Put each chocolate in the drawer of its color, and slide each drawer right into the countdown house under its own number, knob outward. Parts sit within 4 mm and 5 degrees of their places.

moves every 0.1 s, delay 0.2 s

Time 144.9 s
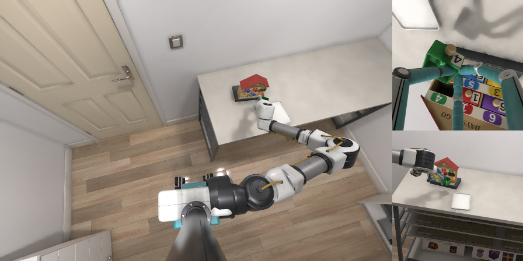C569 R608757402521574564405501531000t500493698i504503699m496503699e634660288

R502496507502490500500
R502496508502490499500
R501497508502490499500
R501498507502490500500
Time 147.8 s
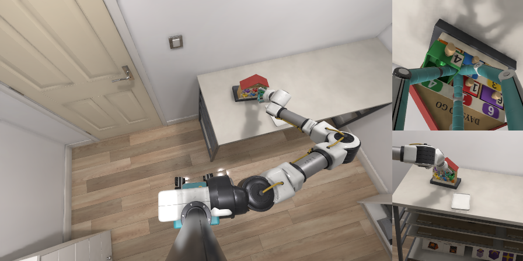C569 R609755416496580559400500492000t500493699i504503699m496503699e633656293

hold
hold
R499498499500500499500
hold
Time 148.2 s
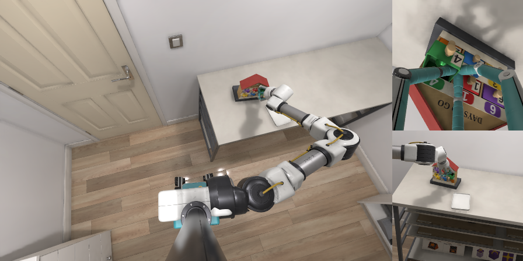C569 R609754418494583556401500490000t500493699i504503699m496503699e631654295

hold
R499498499500500500500t500510496i487492494m513491494
Rt500503499i496498498m504497498
Rt500499500i501500500m499500500
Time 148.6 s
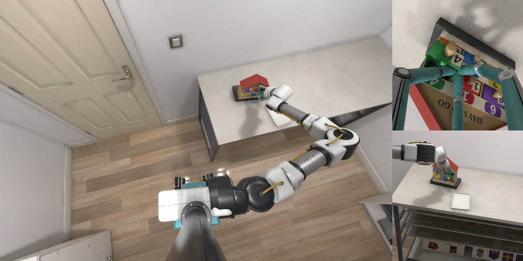C569 R609754418494583556401500490000t500493699i504503699m496503699e631654295

Rt500499500i501500500m499501500
Rt500498500i501500500m498500500
Rt500498500i502501500m498501500
R498499498t500497500i502501500m497501500
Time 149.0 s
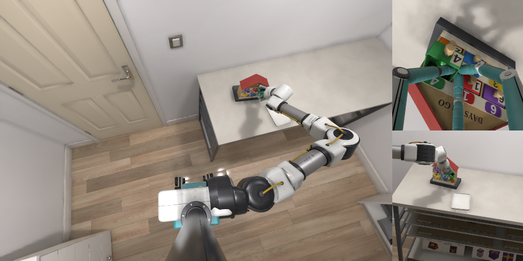C569 R609754418494583556401500490004t500491699i506505699m495505699e631654295

Rt500498500
Rt500501500m499500500
Rt500501500i502501500m498501500
R499497498t500500501i503501500m498500500
R499492495m497500500
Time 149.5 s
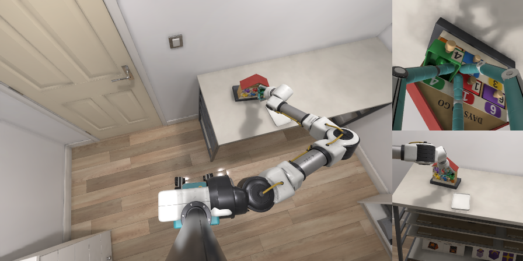C569 R609754418494583556401500490008t500489699i508506699m492506699e631654295

R500486491500499499500t500499500
R502484485501495497500
R505488478501492495500
R508497472502489493500t500499500
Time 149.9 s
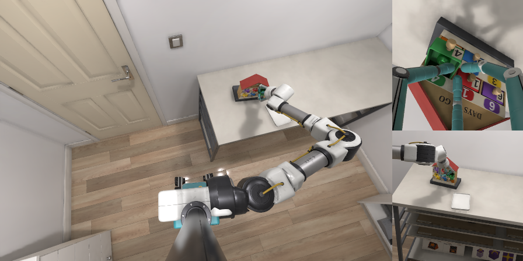C569 R609751416494583556401501489012t500488700i511507699m489506699e632654294

R509507469502488492500
R508518476501488492500
R505522487501489493500
R502517500
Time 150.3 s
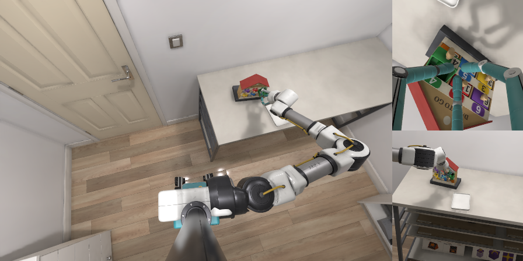C569 R612751408494582557403509477013t500487699i511507699m489506699e636654285

R499510508
R497501515
R496498519
R496497521
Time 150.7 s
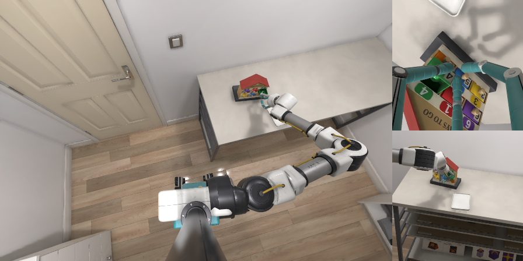C569 R613757408493582557406514469013t500487699i511507699m489506699e635655285

R496497520
R496498516
R497498512
R497498507
